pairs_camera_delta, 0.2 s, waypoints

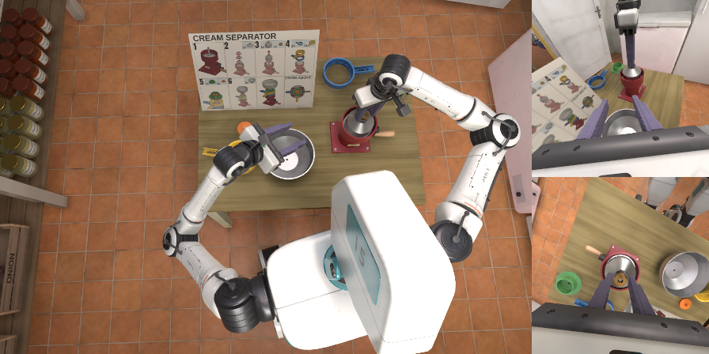R 305 -193 1099, 0 23 97, -94 33 -8, 38. L 83 -123 1047, 67 -33 66, 57 80 -19, 56. Base. Camera 1979, 0 -23 -97

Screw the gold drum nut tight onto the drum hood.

R: position x=+0 y=+0 z=+0 rotation rx=-0.1 ry=-5.1 rz=-21.6 grip=-38 | L: position x=+0 y=+0 z=+0 | base forward=+0 left=+0 turn_left=+0.0
